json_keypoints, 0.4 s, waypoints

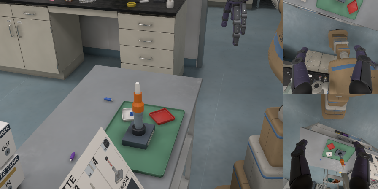R 278 -55 420, 0 0 -100, 0 100 0, 126, tips 0 -74 146, 0 74 147. L 369 177 481, 0 0 -100, 0 -100 0, 126, tips 0 75 146, 0 -74 147. Base. Camera 629 1109 848, 1 -85 -53, -100 0 -2
{"right": {"points": [278.2, -55.3, 539.5, 278.1, -128.3, 419.5, 278.0, 17.8, 419.6], "thumb": [0.0, -74.4, 146.1], "index": [0.0, 73.6, 146.7]}, "left": {"points": [369.0, 176.6, 600.8, 368.7, 103.6, 480.8, 368.6, 249.7, 480.9], "thumb": [0.0, 74.6, 146.0], "index": [0.0, -74.1, 146.5]}, "base": [0.0, 0.0, 0.000]}

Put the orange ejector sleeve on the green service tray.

{"right": {"points": [278.6, -56.7, 539.3, 278.6, -129.5, 419.1, 278.5, 16.6, 419.4]}, "left": {"points": [369.3, 175.3, 601.1, 369.1, 102.6, 481.0, 369.1, 248.7, 481.3]}, "base": [26.7, 37.0, 0.009]}
